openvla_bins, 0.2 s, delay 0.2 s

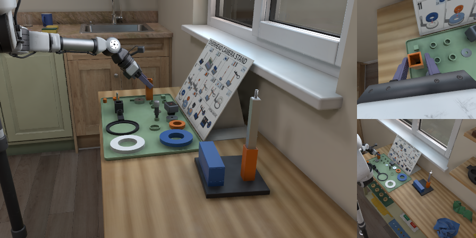R -127 -151 1430, 65 62 43, 23 38 -90, 42. Base. Camera 492, 1 -92 -39

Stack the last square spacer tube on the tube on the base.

128 128 128 128 128 128 12 128 128 128
